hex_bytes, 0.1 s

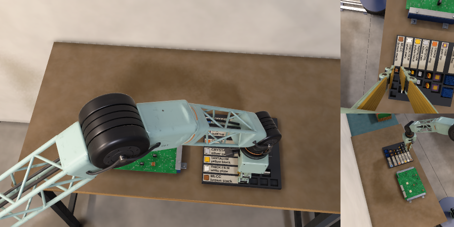R 248 1290 483, 0 100 0, 8 0 100, 20. Base. Camera 2223, -1 87 49, 100 1 0

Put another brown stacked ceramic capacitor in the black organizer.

91E81E7DE800800800E2B800800800
